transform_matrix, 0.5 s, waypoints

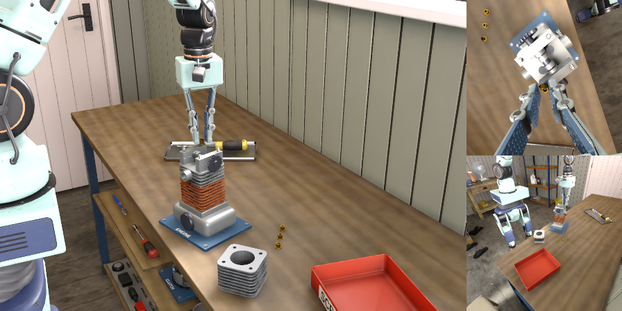R 445 261 228, -1 1 -100, -100 6 1, 17. Base. Camera 97 -823 680, 33 85 -41, 93 -38 -3
matrix: -0.058 -0.998 -0.006 0.445 -0.998 0.058 0.008 0.261 -0.008 0.007 -1.000 0.228; gripper: 0.017
base: 0.000 0.000 0.000

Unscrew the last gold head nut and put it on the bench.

matrix: -0.057 -0.998 -0.007 0.445 -0.998 0.057 0.009 0.261 -0.008 0.007 -1.000 0.228; gripper: 0.000
